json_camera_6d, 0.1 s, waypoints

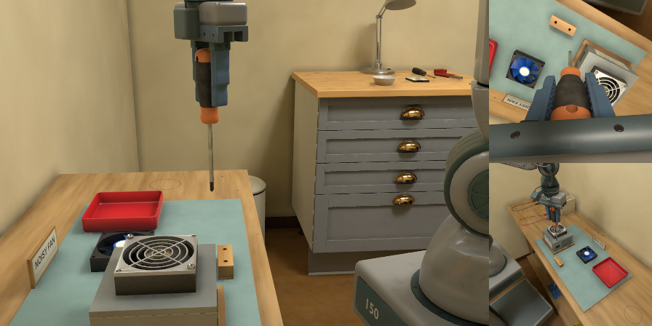R -46 -94 655, 0 95 31, 58 25 -77, 32. Camera 408, 0 -95 -30
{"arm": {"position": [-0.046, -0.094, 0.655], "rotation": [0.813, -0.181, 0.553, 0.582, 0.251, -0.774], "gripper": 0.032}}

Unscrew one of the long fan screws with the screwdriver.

{"arm": {"position": [-0.092, -0.091, 0.618], "rotation": [0.951, 0.096, -0.294, -0.309, 0.295, -0.904], "gripper": 0.022}}
